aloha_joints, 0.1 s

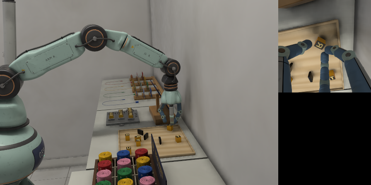R joints -9 54 60 -1 58 51, 628 102 851, 0 1 -100, 75 -67 0, 21, tips 0 -38 147, 8 4 147, -7 4 147. Torso joints 268. Base. Camera 404 -1138 1326, 6 96 -25, 99 -8 -6
[-0.154, 0.944, 1.041, -0.021, 1.009, 0.893, 0.15, 0.000, -0.038, 0.147, 0.008, 0.004, 0.147, -0.007, 0.004, 0.147, 0.268, 0.000, 0.000, 0.000]

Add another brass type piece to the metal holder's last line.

[-0.152, 0.955, 1.036, -0.020, 1.004, 0.900, 0.14, 0.000, -0.038, 0.147, 0.006, 0.005, 0.146, -0.007, 0.005, 0.148, 0.268, 0.000, 0.000, 0.000]
